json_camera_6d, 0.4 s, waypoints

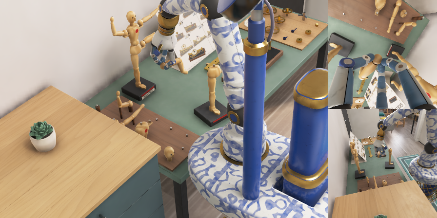R -10 -178 1916, -12 67 73, -65 -61 45, 11, tips 0 -29 146, 3 2 147, -7 1 146. Base. Camera 2121, -8 -75 -65
{"arm": {"position": [-0.010, -0.178, 1.916], "rotation": [-0.746, 0.425, -0.513, -0.654, -0.611, 0.445], "gripper": 0.011, "thumb": [0.000, -0.029, 0.146], "index": [0.003, 0.002, 0.147], "middle": [-0.007, 0.001, 0.146]}, "base": [0.000, 0.000, 0.000]}

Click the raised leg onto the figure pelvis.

{"arm": {"position": [0.151, -0.221, 1.889], "rotation": [-0.803, 0.389, -0.451, -0.587, -0.645, 0.490], "gripper": 0.021, "thumb": [0.000, -0.008, 0.137], "index": [-0.023, -0.013, 0.125], "middle": [0.018, -0.011, 0.126]}, "base": [0.000, 0.000, 0.000]}
